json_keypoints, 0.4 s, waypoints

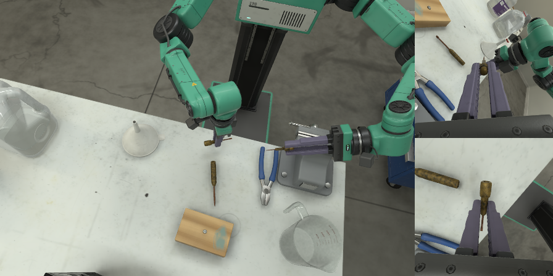R 517 -104 50, 2 2 -100, -91 -41 -3, 10. L 567 75 199, 16 -92 -35, -46 -38 80, 12. Camera 886 -117 836, -43 -2 -90, -19 98 7
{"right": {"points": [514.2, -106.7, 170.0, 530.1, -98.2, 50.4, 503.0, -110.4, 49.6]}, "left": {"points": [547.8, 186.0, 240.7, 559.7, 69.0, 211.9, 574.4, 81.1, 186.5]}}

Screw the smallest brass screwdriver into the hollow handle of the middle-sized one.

{"right": {"points": [517.2, -104.9, 195.7, 536.2, -84.9, 78.5, 525.2, -101.4, 75.6]}, "left": {"points": [547.8, 186.1, 240.7, 562.5, 71.3, 207.2, 571.8, 78.9, 191.2]}}
